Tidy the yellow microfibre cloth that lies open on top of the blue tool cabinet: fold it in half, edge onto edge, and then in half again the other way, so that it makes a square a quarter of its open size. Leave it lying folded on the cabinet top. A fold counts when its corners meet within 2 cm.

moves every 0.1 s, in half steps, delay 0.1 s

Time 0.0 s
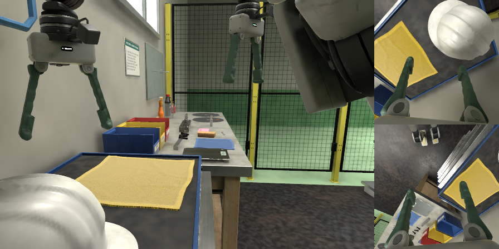C510 R542500418500600500425500434124e611416446 L448523358500600500425500434124e483427296

hold
R495504504502510501500e502496497 L506502502500506500500
R488512509502524504500e502496497 L515506504501514498500
R483520515502542507500 L525508507502522497500
R477526520503556510489 L534512508504530495489
R473532525503564512500 L537512511506536495500
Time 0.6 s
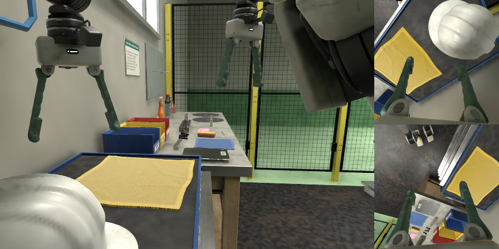C510 R539504421496600502409497459117e610418448 L453525360502600501415502447117e483428294

R475536529503566512488 L538514509506538495488
R478536529502568514500 L541514509506538495500
R480536525501568516491 L541516509506536495491
R480536525499568517500e497518520 L540516511505536496500
R482538527497568518491e501510516 L540516511507538498491
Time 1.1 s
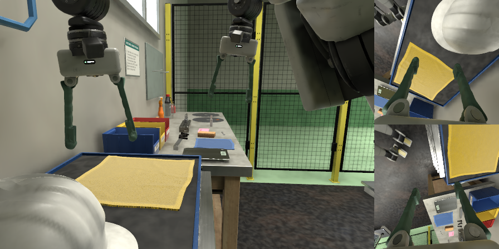C510 R533514429486599509404485522097e607425455 L464529362507600505402508480097e483430291

R482538527497568518500e497518520 L541516509508538496500
R482540524494566518490e489530524 L539516508508538496490
R477540520493566519500 L538518509508536496500
R477540520491566521490 L538518509510536497490
R477542517491566521500 L538520509510536497500
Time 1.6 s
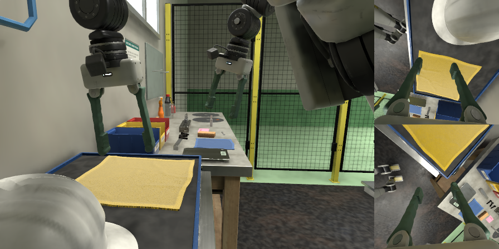C510 R527525435477596515439474575072e604433461 L475534365512599509402511517072e482432288

R475542513491566521491e485522503 L537522508510538497491
R473542509490564523500e485514493 L537524508510538497500
R471540508489564524491e483524499 L535524507511536499491
R471542508486564525500e478540509 L534526508511536499500
R470544507485564526494e477542507 L533528510510536500494
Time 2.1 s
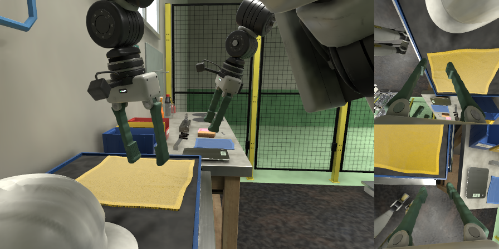C510 R520536438468592522499477597055e599441462 L485540367518597513414509551055e480436287

R470544507482562527500e476544504 L530530510510536500500
R471544505482562527500e478550509 L529532508511536499500
R474542505481560528500e479558511 L524534506513534500500
R474542505481558528500e477566510 L521536506513534500500
R477544507487542520500e480572513 L518538506510526500500
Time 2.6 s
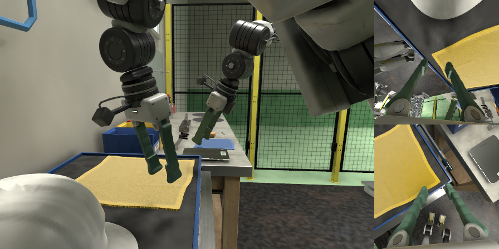C510 R512548440460588527557500583050e593456465 L492549369523596517436502577050e476441288

R481546508494520511500e483568509 L514538505504512501500
R487534507e490548507 L509528505
R495516504 L503512502
hold
L501500498
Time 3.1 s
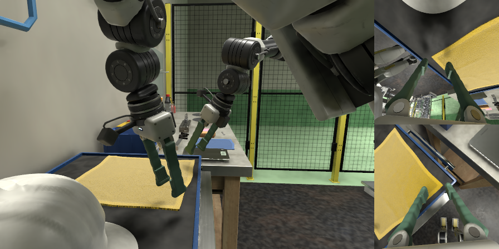C510 R509555441458586528563505577050e590467466 L494555370523596517440500580050e474443291

R500498500500500500495 L500500500500500500495
R492508507e498514503 L502512504
R480524513e495540506 L507530510
R478536516e495554509 L510542510
R479540514e495560506 L505542509
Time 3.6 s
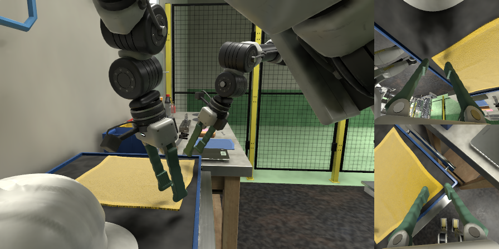C510 R506560443459587528564505577045e589474467 L495561371523596517440500580045e473445295

R487536510e498550506 L504536505
R495528504 L503526502
R497514500 L500514500
R500508497500498500484 L500508500500498500484
R498504496 L498508503
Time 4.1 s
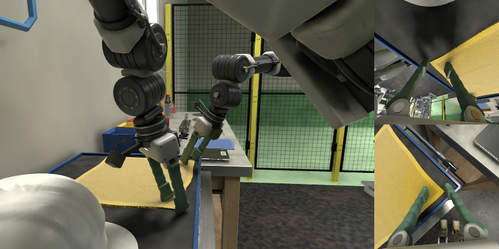C510 R504566445458586528563505577045e589481467 L496566372523596518440499580044e471447298

R495506494500500500490e495510494 L495508506498500499468
R490506490500500500490e493520492 L491508508
R490506490500500500490e493522492 L492508507498500499490
R490506490500500500490e495520494 L495508506500500497490
R492506491500500500490e493520490 L495506506500500497494
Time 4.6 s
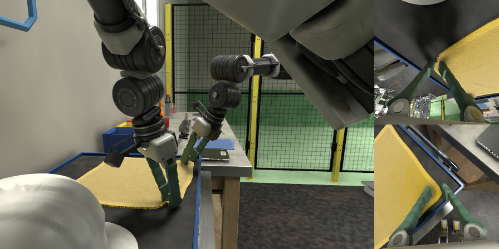C510 R502566443458586528563505577024e588485466 L494567374523596518440499580012e470447300

R493506492500500500490e496514495 L492506507498500499494
R494506495500500500491 L494506505
R497506498500500500493
hold
hold
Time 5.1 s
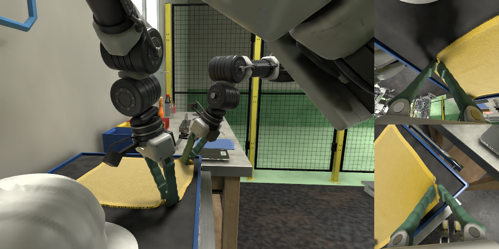C510 R501566441458586528563506577006e587486465 L493567376523596518440500580004e470447302

R502488501 L499490502
R502472501 L500474500
R504456501496506502500e501452498 L506458499498494499500
R510446500492512504500e508432503 L510448497498488496500
R514436498488520509500e514422505 L511440499495484494500
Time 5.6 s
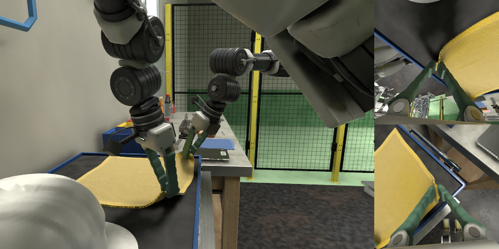C510 R502558441458586527566509574006e588477465 L494559376524596518437501577004e473443298

R517434498484526511500e518424509 L513436500493478492500
R520432500481526511500e524422508 L516434499493476492500
R522434501480528510500e529420508 L520436497492476491500
R526436500480528510500e532422504 L522436497492476491500
R528438496481526511500e536426505 L525438497492476491500
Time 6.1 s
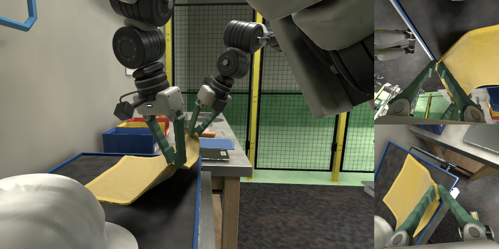C510 R508540441455586524581527552006e595456468 L499541375526595517422511561004e478437291

R528444496483524509500e535436504 L524448496493478492500
R524454498485520506500e532446502 L521456499495482494500
R518468499489516504500e523464503 L517468498495486494500
R513478500492512504500 L512478497495490496500
R506488499 L507490500
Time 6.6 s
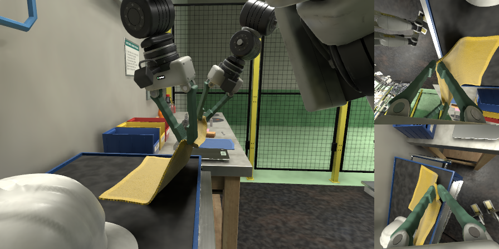C510 R514528440453585522586539534005e603444469 L504530374528594517414518547003e481433287

L502498501
hold
hold
R500500500
hold
hold
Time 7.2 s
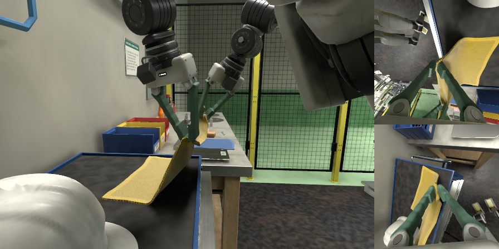C510 R514528440453586522586539533005e603444469 L504530374529594517413518547003e482433288

hold
L500500500
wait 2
R495508504497502500500 L512498501500498500500
R487518507 L528494504500496497500
R480528513496504502500 L540492511500494497500
R475536516495506504500 L545492517497492498500
